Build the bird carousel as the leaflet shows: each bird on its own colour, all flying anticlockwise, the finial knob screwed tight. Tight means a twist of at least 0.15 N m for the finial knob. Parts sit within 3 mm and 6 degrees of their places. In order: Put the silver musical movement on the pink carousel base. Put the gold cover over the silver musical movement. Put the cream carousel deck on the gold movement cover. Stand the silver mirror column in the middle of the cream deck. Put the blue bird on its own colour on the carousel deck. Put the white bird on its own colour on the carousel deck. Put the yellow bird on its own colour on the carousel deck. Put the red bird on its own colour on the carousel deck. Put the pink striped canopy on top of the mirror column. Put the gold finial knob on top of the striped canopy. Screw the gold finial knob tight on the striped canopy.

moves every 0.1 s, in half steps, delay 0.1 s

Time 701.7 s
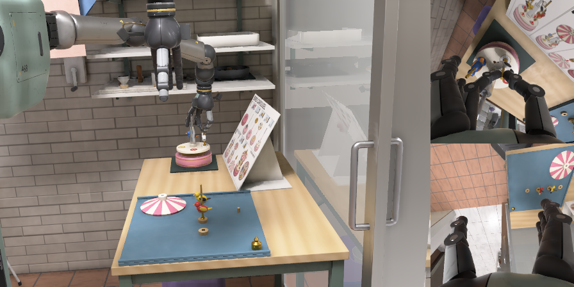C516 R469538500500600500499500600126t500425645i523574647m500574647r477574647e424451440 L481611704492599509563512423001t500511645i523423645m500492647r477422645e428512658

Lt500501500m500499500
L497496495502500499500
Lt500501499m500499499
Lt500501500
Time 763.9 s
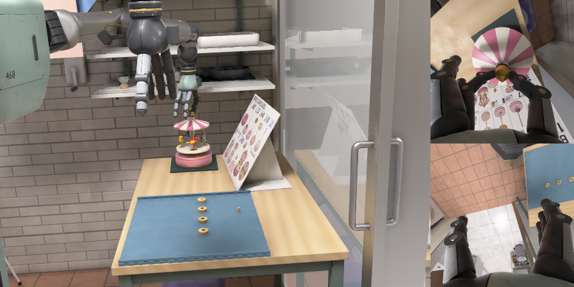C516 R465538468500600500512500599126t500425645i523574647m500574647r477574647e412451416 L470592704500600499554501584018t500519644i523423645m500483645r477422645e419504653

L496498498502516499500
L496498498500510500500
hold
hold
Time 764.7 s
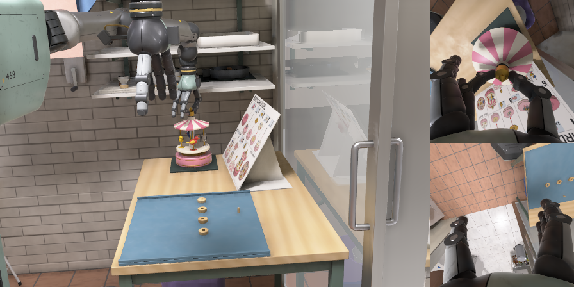C516 R465538468500600500512500599126t500425645i523574647m500574647r477574647e412451416 L470592704500600499563501578018t500519644i523423645m500483645r477422645e418504653

L499498498500510500500
L499498498500520500500
L496498498502524499500
L496498498502524499500
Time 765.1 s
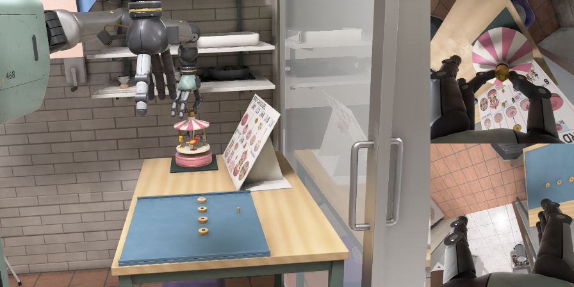C516 R465538468500600500512500599126t500425645i523574647m500574647r477574647e412451416 L470592704499600499570501572018t500519644i523423645m500483645r477422645e419504653

L497498499502522499500
L496498498500522500500
L496498498500522500500
L499498498502518499500
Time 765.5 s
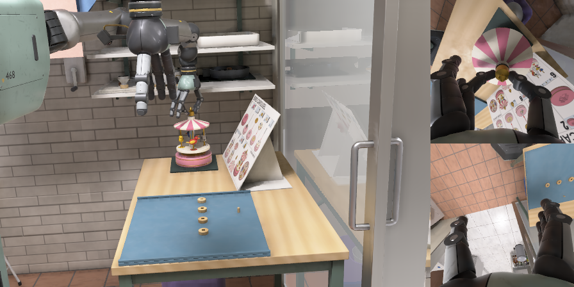C516 R465538468500600500512500599126t500425645i523574647m500574647r477574647e412451416 L470592704499600499581501558018t500519644i523423645m500483645r477422645e419503653

L499498498501510497500
hold
hold
hold
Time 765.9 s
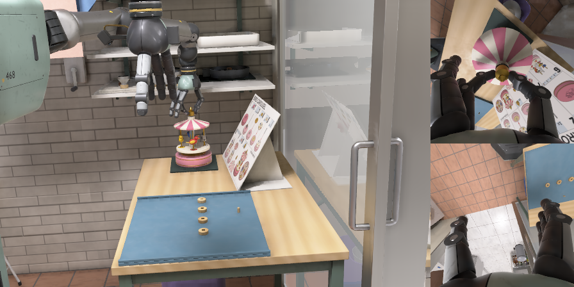C516 R465538468500600500512500599126t500425645i523574647m500574647r477574647e412451416 L470592704500600499585500553018t500519644i523423645m500483645r477422645e418503653

L498498497500510500500
L498498497500520500500
L498498497502522499500
L497498499502522499500e504508499
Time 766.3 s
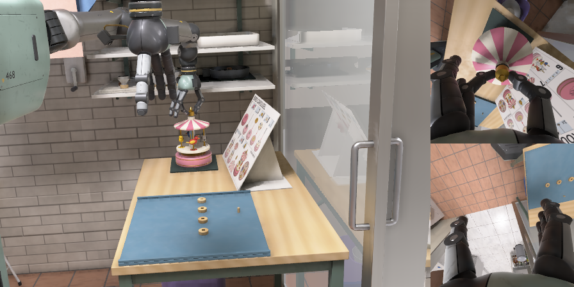C516 R465538468500600500512500599126t500425645i523574647m500574647r477574647e412451416 L470592704500600499590501543018t500519644i523423645m500483645r477422645e418503653

L497498499502524499500
L496498498502522499500
L498498497500520500500
L496498498499518498500
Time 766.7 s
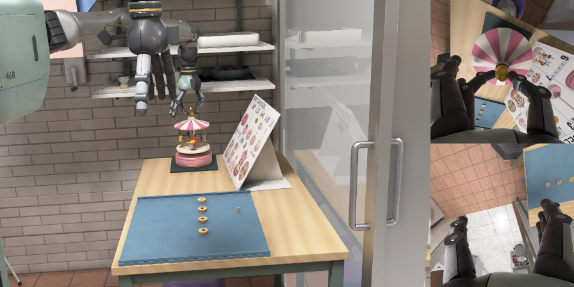C516 R465538468500600500512500599126t500425645i523574647m500574647r477574647e412451416 L470592704500600500596500529018t500519644i523423645m500483645r477422645e419504653

hold
L497498499502504499500
hold
hold
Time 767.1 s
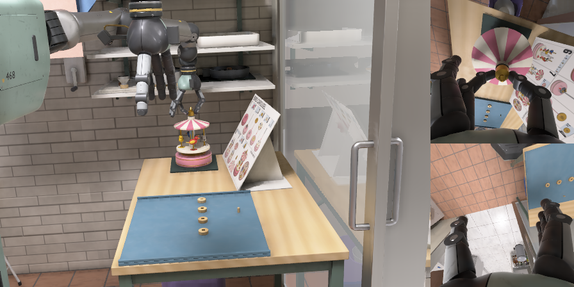C516 R465538468500600500512500599126t500425645i523574647m500574647r477574647e412451416 L470592704500600500597500523018t500519644i523423645m500483645r477422645e418504653

L498498497t500477489m500535481
Lt500492497m500513495
Lt500501500m500500501
Lm500500501
Lt500501500m500501500
Lm500501499
Lt500502500m500499499
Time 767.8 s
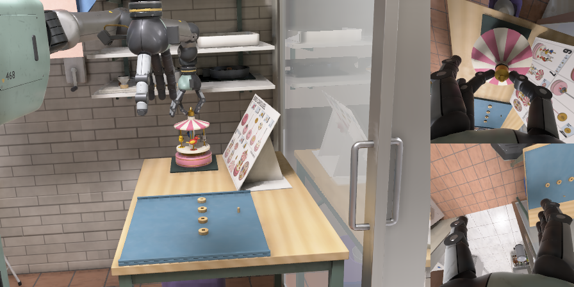C516 R465538468500600500512500599126t500425645i523574647m500574647r477574647e412451416 L470593704500600500597500523025t500522644i523423645m500479646r477422645e418504654

Lt500503500m500499499
Lm500499499
Lt500501500
hold
Lt500499500
Lm500501500
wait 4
L498498494
L500498493
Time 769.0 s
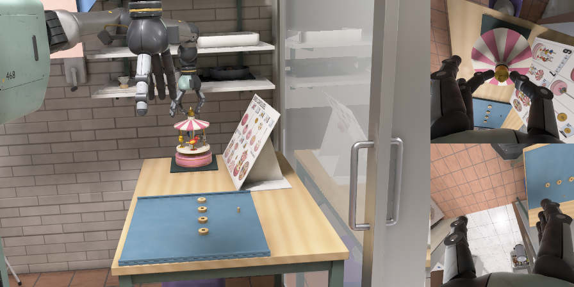C516 R465538468500600500512500599126t500425645i523574647m500574647r477574647e412451416 L470593703500600500597500523026t500523644i523423645m500478646r477422645e418504654

hold
hold
hold
L495496496
L493496497
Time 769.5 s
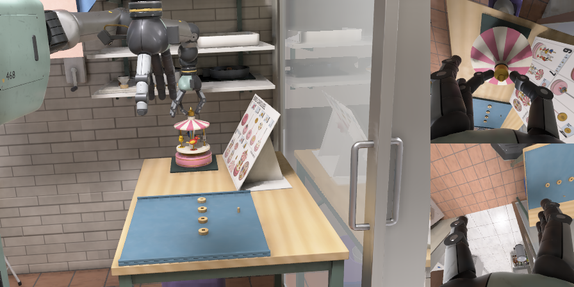C516 R465538468500600500512500599126t500425645i523574647m500574647r477574647e412451416 L471593703500600500597500523026t500523644i523423645m500478646r477422645e418503654

hold
hold
hold
Lt500499501i500475484m500501501r500475484
Lt500495501m500505501
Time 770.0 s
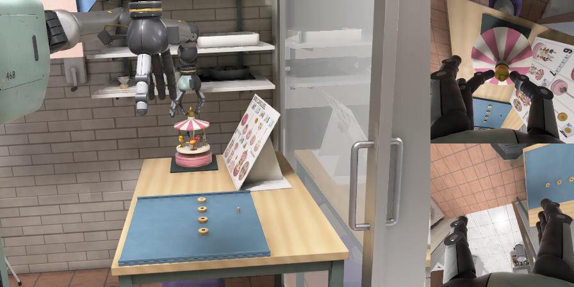C516 R465538468500600500512500599126t500425645i523574647m500574647r477574647e412451416 L470593703500600500597500523026t500522644i523418643m500479646r477417643e417503654

Lt500492501m500508501
Li500492494
Lt500490496i500499500m500517493r500499499
Lt500479488i500506505m500534480r500503502
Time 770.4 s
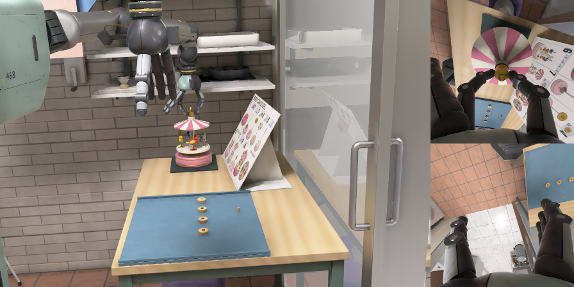C516 R465538468500600500512500599126t500425645i523574647m500574647r477574647e412451416 L470592703500600500597500523020t500519646i523397629m500481648r477399630e417503654

Lt500470482i500506505m500545469r500506505
Li500506505m500543471r500507506
Lt500469483i500506505m500545470r500505504
Li500506505r500504503
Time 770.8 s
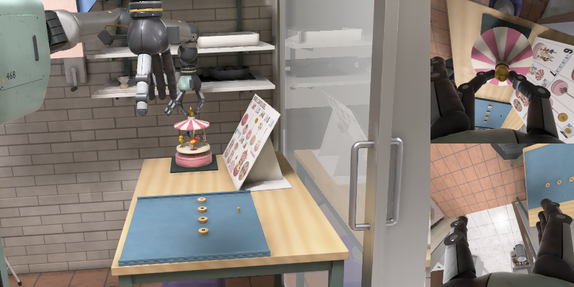C516 R465538468500600500512500599126t500425645i523574647m500574647r477574647e412451416 L470593703500600500597500523018t500518644i523405635m500483646r477407637e417504654

Li500507505
hold
Lr500502501
hold
Li500502501
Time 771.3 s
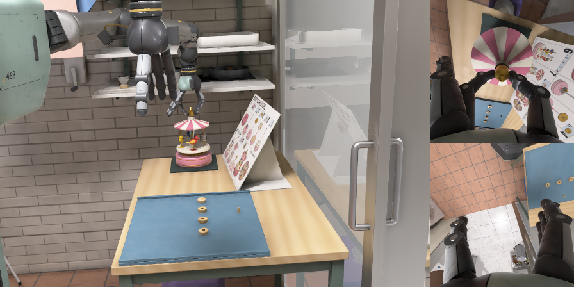C516 R465538468500600500512500599126t500425645i523574647m500574647r477574647e412451415 L470593703500600500597500523018t500518644i523411640m500483646r477411640e417504654

L498492497r500503502
Li500502501r500504502
Li500503502
L495492496
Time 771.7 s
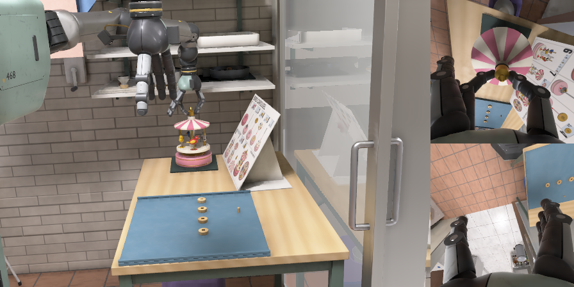C516 R465538468500600500512500599126t500425645i523574647m500574647r477574647e412451415 L470593704500600500597500523018t500518644i523414641m500483646r477415642e418503654

Lr500503502
Li500501500r500504502
L497494495500504500500i500499499
L497494495500512500500i500500499r500501500
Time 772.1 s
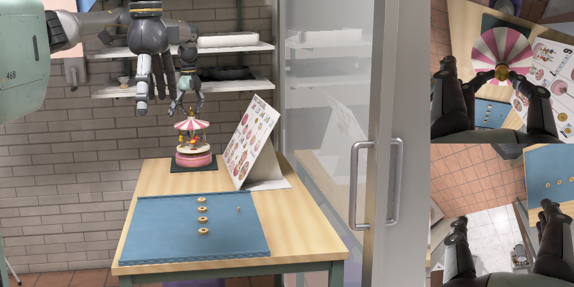C516 R465538468500600500512500599126t500425645i523574647m500574647r477574647e412451415 L470593704500600500597500522018t500518644i523416643m500483646r477418644e417503654

L498492497500518500500i500502501r500502500
L498492497499518498500i500504502r500502501
L495494496501512497500i500505502r500503501
L495494496502506499500
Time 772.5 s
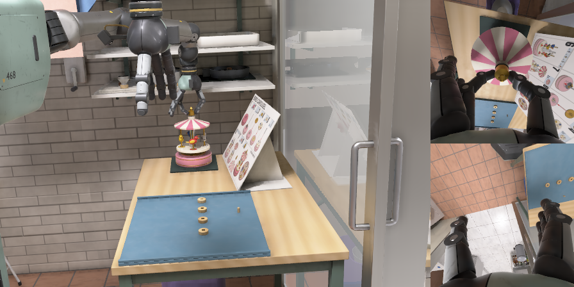C516 R465538468500600500512500599126t500425645i523574647m500574647r477574647e412451415 L471593704500600499599500511018t500518644i523418644m500483646r477421644e417503654

hold
Li500502501
hold
L495494496500504500500
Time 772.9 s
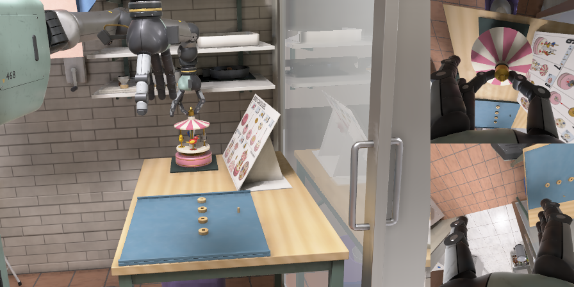C516 R465538468500600500512500599126t500425645i523574647m500574647r477574647e412451415 L470593704500600499600500509018t500518644i523422645m500483646r477423645e417503654

L495494496500514500500
L495492496500520500500
L498492497502522499500
L498494497501524497500e504510499
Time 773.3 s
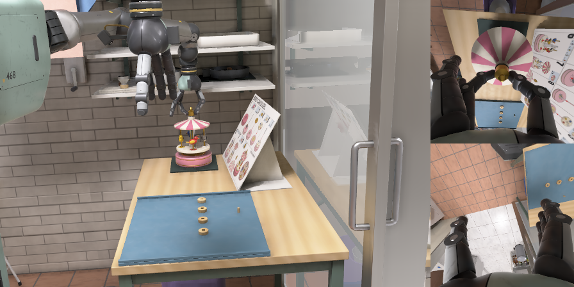C516 R465538468500600500512500599126t500425645i523574647m500574647r477574647e412451415 L470593704499600499600501498018t500518644i523423645m500483646r477423645e418503654

L495494496499524498500
L492494496500522500500
L498492494500522500500
L498492497500524500500
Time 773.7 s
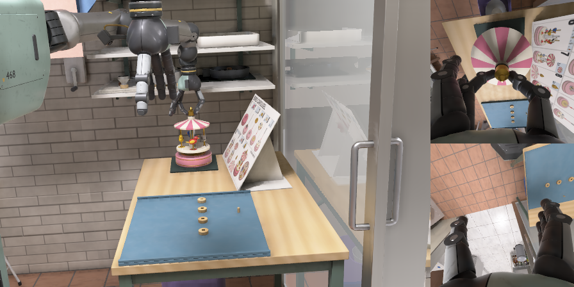C516 R465538468500600500512500599126t500425645i523574647m500574647r477574647e412451415 L470593703500600499598500481018t500518644i523423645m500483646r477423645e418504654

L498494497502524499500
L495494496502518499500
hold
hold
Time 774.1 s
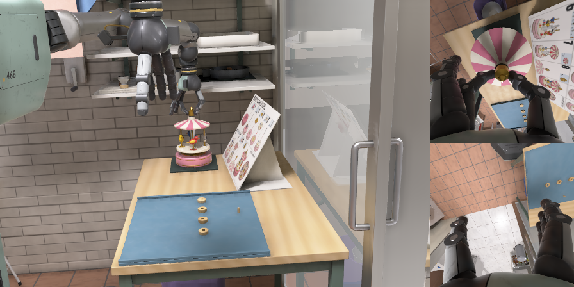C516 R465538468500600500512500599126t500425645i523574647m500574647r477574647e412451415 L470593704500600500594500467018t500518644i523423645m500483646r477423645e418504654

hold
L497492495500510500500
L497492495500520500500
L498494497499524498500
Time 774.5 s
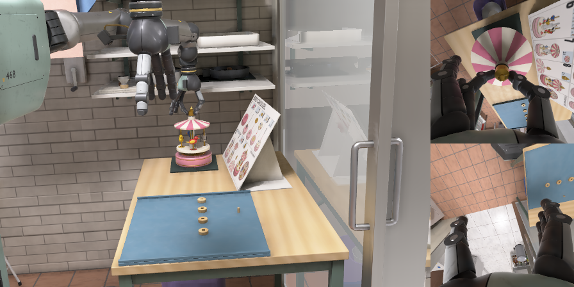C516 R465538468500600500512500599126t500425645i523574647m500574647r477574647e412451415 L470593704499600500592500462018t500518644i523423645m500483646r477423645e418504654

L497494495499524498500
L495494496502522499500
L495494496502522499500
L495492496500524500500
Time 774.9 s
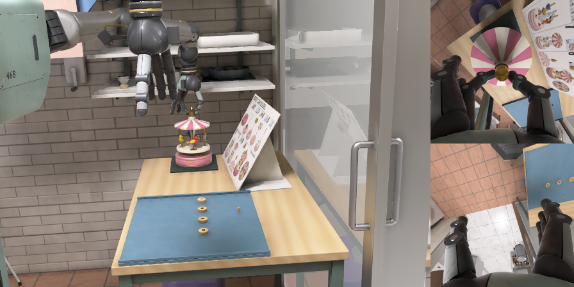C516 R465538468500600500512500599126t500425645i523574647m500574647r477574647e412451415 L470593703500600500584500446018t500518644i523423645m500483646r477423645e417503654

L497494495500524500500
L498494497500522500500
L496492498500520500500
L497492495501514497500
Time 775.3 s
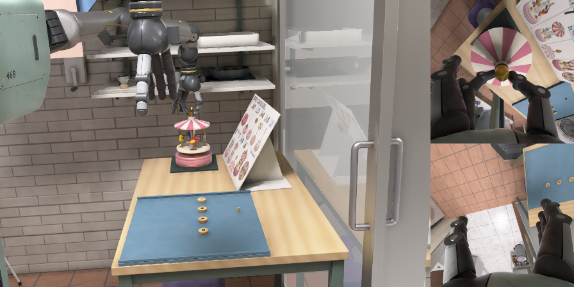C516 R465538468500600500512500599126t500425645i523574647m500574647r477574647e412451415 L470593704499600499574500433018t500518644i523423645m500483646r477423645e418503653

L495494496
hold
L497494495500500500500
hold
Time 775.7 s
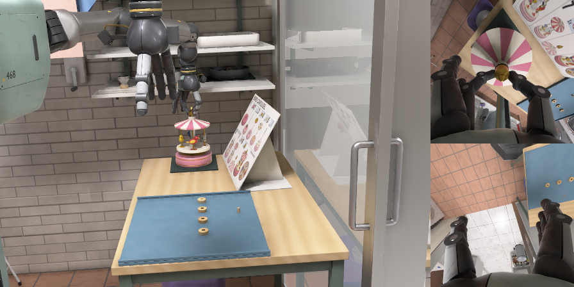C516 R465538468500600500512500599126t500425645i523574647m500574647r477574647e412451415 L470593704500600500571499429018t500518644i523423645m500483646r477423645e417503654

hold
Lt500483493m500526488
Lt500499500m500501500
Lt500501500m500500501
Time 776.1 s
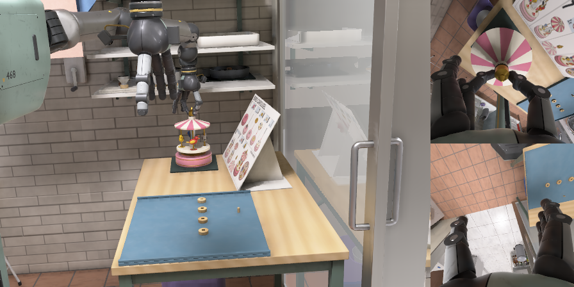C516 R465538468500600500512500599126t500425645i523574647m500574647r477574647e412451415 L470593703500600500571500429018t500518644i523423645m500482646r477423645e417503654

Lm500500499
Lt500500499m500501499
L496496498t500501499m500500499
Lt500504499i500498499m500496499r500498499
Lt500508500i500487493m500493500r500488494
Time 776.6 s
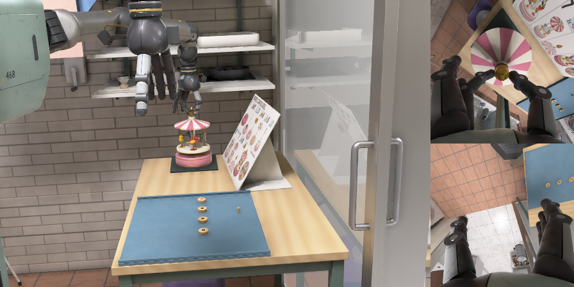C516 R465538468500600500512500599126t500425645i523574647m500574647r477574647e412451415 L470592703500600499571500429024t500521644i523423645m500479647r477423645e417503654

Li500483491m500493500r500483491
Lt500504501i500482488m500496500r500486492
Li500488491m500499500r500487491
Li500493494m500501500r500490492
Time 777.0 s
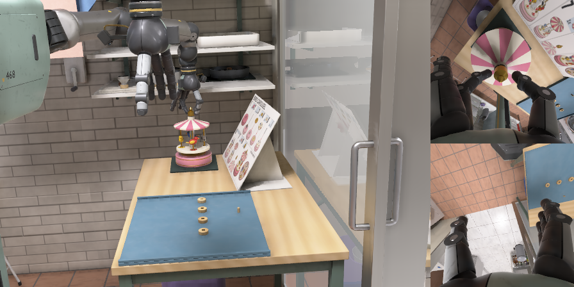C516 R465538468500600500512500599126t500425645i523574647m500574647r477574647e412451415 L470592703500600499571500429037t500528645i523404635m500473646r477407637e417503654

Li500493494
hold
Li500494494r500497497
Li500496496
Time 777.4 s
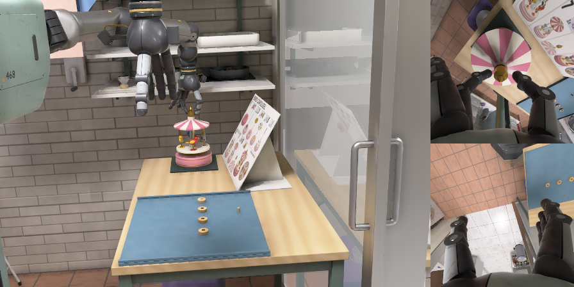C516 R465538468500600500512500599126t500425645i523574647m500574647r477574647e412451415 L470592703500600499571500429036t500528645i523401632m500474646r477400631e417503654

Li500496496
L496498498
Li500496496
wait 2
L497498495500498500500i500497497r500498498
L497498495500494500500t500493498i500498498m500510497r500499499
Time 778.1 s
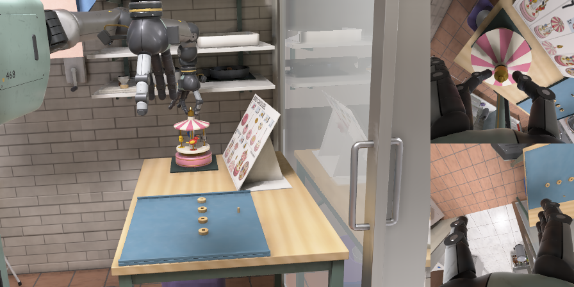C516 R465538468500600500512500599126t500425645i523574647m500574647r477574647e412451415 L470592704500600499571500430036t500528645i523400632m500474646r477400631e417503654

L498496497500482500500t500499500i500497497m500501500r500498498
L496496498500464500500t500495499i500497497m500506499
L496496498500432500500t500488496i500499499m500517494r500500499
L495498496500404500500t500501501i500496496m500499501r500496496
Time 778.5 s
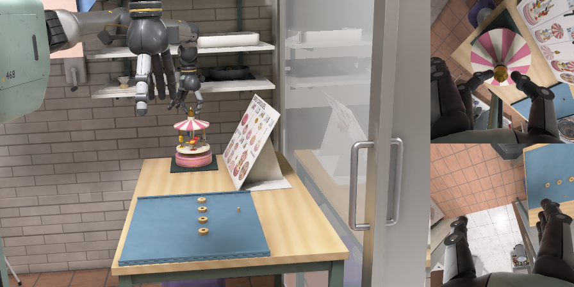C516 R465538468500600500512500599126t500425645i523574647m500574647r477574647e412451415 L470593704500600499584500446028t500524644i523402633m500478646r477401632e418504654

L497496495500392500500i500496496m500495502r500496496
L495496496500390500500t500505502i500496496m500493503r500496496
L495498496500390500500t500503501m500495502r500496496
L496498498500390500500t500501500m500499500e509504496
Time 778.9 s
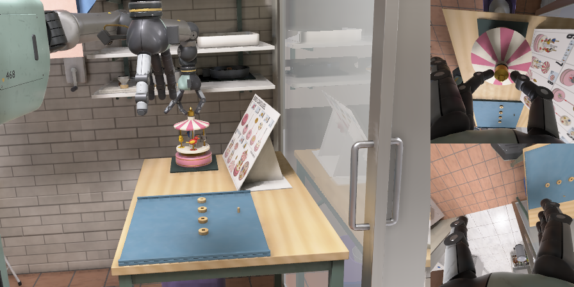C516 R465538468500600500512500599126t500425645i523574647m500574647r477574647e412451415 L470593703500600500594500533032t500525645i523402634m500475647r477402633e418506654

L496496498498390501500m500501499r500496496
L498496497500388500500
L497498495500388500500i500496496
L495496496500390500500
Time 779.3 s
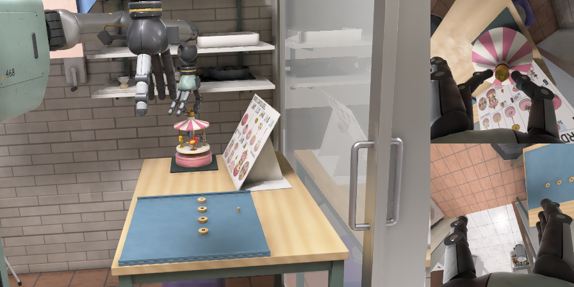C516 R465538468500600500512500599126t500425645i523574647m500574647r477574647e412450415 L470593703500600500548500588031t500525645i523403634m500476647r477402634e418507653

L493496497498390501500r500496496e513504494
L495498496498390501500
L498496497500390500500i500496497
L498496497500390500500e503496498
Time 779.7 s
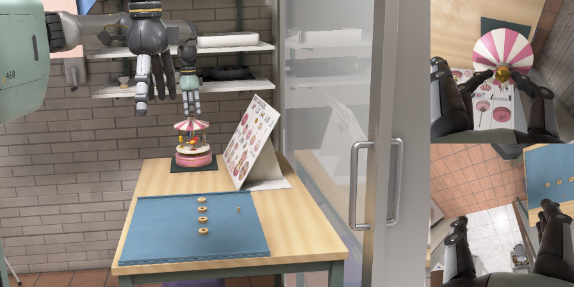C516 R465538468500600500512500599126t500425645i523574647m500574647r477574647e412451415 L470592704500600499468501595031t500525645i523403634m500476647r477403634e419508653

L495498496500388500500r500496497
L497496495500388500500i500496496
L493498497500390500500
L495498496500392500500i500496497r500496496e508502497
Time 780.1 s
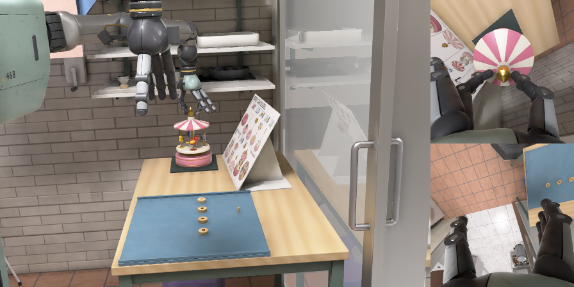C516 R465538468500600500512500599126t500425645i523574647m500574647r477574647e412451415 L470592704500600500408500539031t500525645i523400632m500476647r477401632e418508653

Re505500504 L495496496498390501500i500498498e511498495
L498496497498388501500i500496497r500496497
L498496497500390500500r500497498e505504494
L497496495500392500500i500499499r500496497e498494501
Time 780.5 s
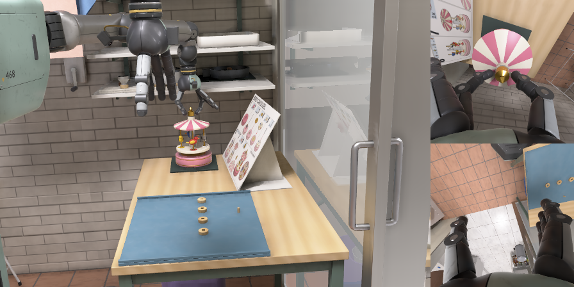C516 R465538468500600500512500599126t500425645i523574647m500574647r477574647e412451415 L470592704500600499409499458031t500525645i523397629m500476647r477399631e420507653

L493498497500390500500r500499499
L495498496500390500500i500499499
L495498496500390500500e505504497
L498496497500392500500
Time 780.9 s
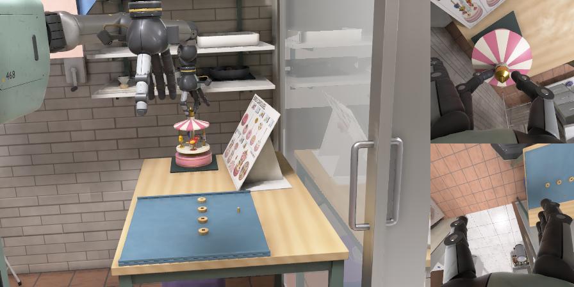C516 R465538468500600500512500599126t500425645i523574647m500574647r477574647e412451415 L470593704500600499470499405031t500525645i523399631m500476647r477398629e419507653

L498496497500404500500
L497498495500424500500
L495498496500456500500
L495498496500484500500
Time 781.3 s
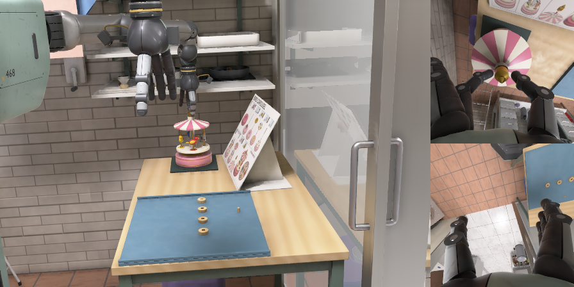C516 R465538468500600500512500599126t500425645i523574647m500574647r477574647e412450415 L470592704500600499533499406031t500525645i523399631m500476647r477398629e420508653

hold
hold
L497496495500506500500t500498500m500502500
L497496495500518500500t500495500m500505500
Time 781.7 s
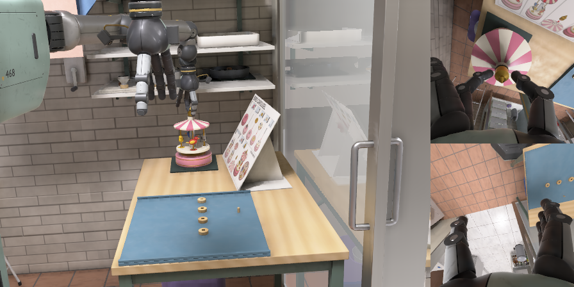C516 R465538468500600500512500599126t500425645i523574647m500574647r477574647e412450415 L470593704500600499536499407031t500525645i523399631m500476647r477398629e420508653

L495496496502556499500t500495500
L496498498502592499500t500495500m500505500
L495498496500608500500t500497499i500499499m500506498r500501500e506490498
L497496495500610500500t500486494i500501501m500522490r500503503
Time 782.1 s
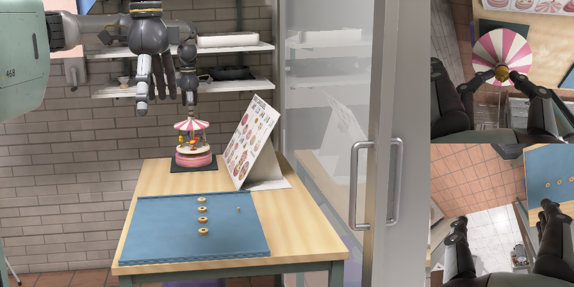C516 R465538468500600500512500599126t500425645i523574647m500574647r477574647e412451415 L470593704500600499488500401023t500521645i523399631m500480647r477398629e419507653

L498496497500610500500t500475488i500504503m500537479r500506505
L496496498502610499500t500474487i500507505m500538478r500506505
L497494495501612497500t500473487i500507505m500539478r500507506
L495494496499610498500i500507505r500506504
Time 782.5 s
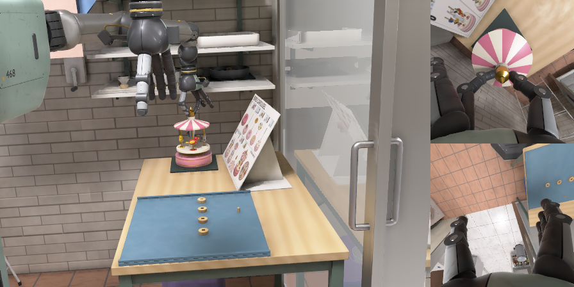C516 R466538468500600500512500599126t500425645i523574647m500574647r477574647e412451415 L470593704500600500418500443019t500519644i523405635m500482646r477406636e418506654

L495494496500608500500i500507504r500504502
L497494495502608499500t500475488i500507504m500538478r500503502
L498494494502610499500i500507504m500537479r500506504
L498494497502612499500t500476489i500507504m500536480r500507504e503490498
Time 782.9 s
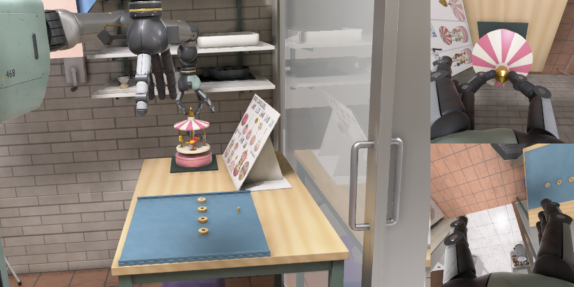C516 R465538468500600500512500599126t500425645i523574647m500574647r477574647e412451415 L470593704500600499402500522019t500519644i523413640m500482646r477410639e418505654

L498494497500612500500t500477489i500507504r500504502
L497494495500612500500i500507503m500535481r500502501
L497494495501610497500t500477490r500502501
L495496496501610497500
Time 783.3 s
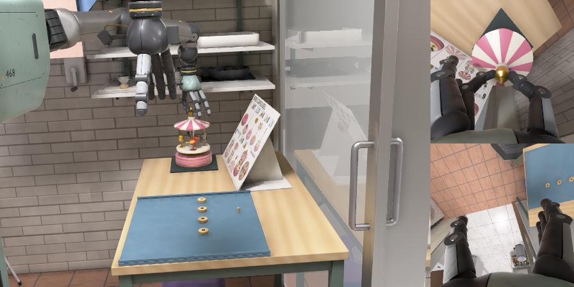C516 R465538468500600500512500599126t500425645i523574647m500574647r477574647e412450415 L470593704500600500451500587019t500519644i523421644m500482646r477416642e417503654

L495496496500608500500e513504494
L495494496500608500500
L498494497500612500500t500478490m500534481r500502501
L498494497502612499500e505504497
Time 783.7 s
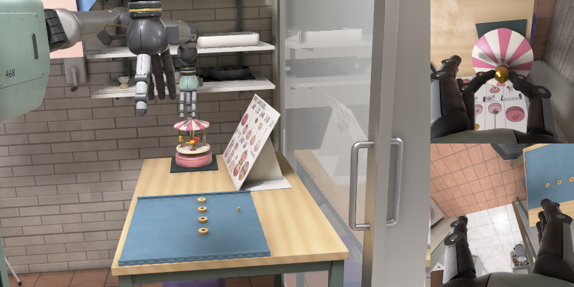C516 R465538468500600500512500599126t500425645i523574647m500574647r477574647e412451415 L470593704500600499531501595019t500519644i523423645m500482646r477418644e418503654

L497494495502610499500t500479491m500534482
L492496496500610500500
L495494496500612500500r500501500
L498494497500612500500e514506495
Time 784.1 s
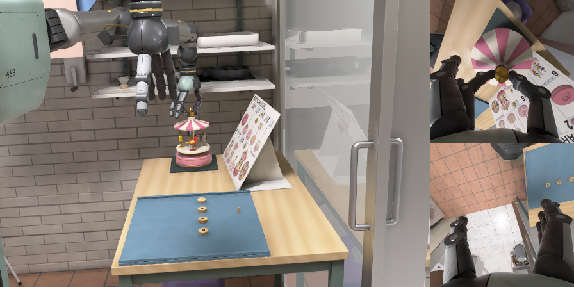C516 R465538468500600500512500599126t500425645i523574647m500574647r477574647e412450415 L470593704500600500592500540019t500519644i523423645m500482646r477419644e417502654

L497494495500610500500
L497494495500610500500m500533483r500502501
L497496495499610498500
L495494496501606497500
